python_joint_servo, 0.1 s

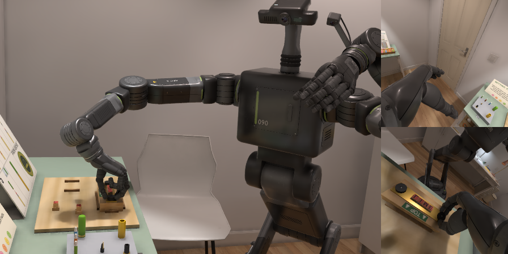R joints 89 43 -105 59 125 -97 -130, 473 -325 839, 0 -1 -100, -80 60 0, 19, tips 14 29 124, 23 64 125, 6 62 125, -10 40 64, -21 39 58. L joints 76 58 -27 125 64 -91 95, 469 226 1210, 42 -60 -68, -86 -50 -10, 96, tips 15 12 123, 21 -106 124, 4 -106 125, -13 -107 122, -28 -104 102. Torso joints 268. Camera 1345 562 1320, -80 -56 -21, -59 81 7
right.servo_j([1.554, 0.753, -1.826, 1.034, 2.176, -1.693, -2.275])
right.gripper.move(0.019)
right.move_thumb(0.014, 0.029, 0.124)
right.move_index(0.023, 0.064, 0.125)
right.move_middle(0.006, 0.062, 0.125)
right.move_ring(-0.010, 0.040, 0.064)
right.move_little(-0.021, 0.039, 0.058)
left.servo_j([1.319, 1.010, -0.464, 2.188, 1.124, -1.588, 1.653])
left.gripper.move(0.096)
left.move_thumb(0.015, 0.012, 0.123)
left.move_index(0.021, -0.106, 0.124)
left.move_middle(0.004, -0.106, 0.125)
left.move_ring(-0.013, -0.107, 0.122)
left.move_little(-0.028, -0.104, 0.102)
torso.move(0.268)

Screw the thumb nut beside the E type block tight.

right.servo_j([1.534, 0.912, -1.780, 1.177, 2.267, -1.437, -1.872])
right.gripper.move(0.004)
right.move_thumb(0.016, 0.035, 0.123)
right.move_index(0.023, 0.061, 0.125)
right.move_middle(0.006, 0.059, 0.124)
right.move_ring(-0.010, 0.040, 0.061)
right.move_little(-0.020, 0.039, 0.056)
left.servo_j([1.321, 1.009, -0.464, 2.189, 1.125, -1.590, 1.654])
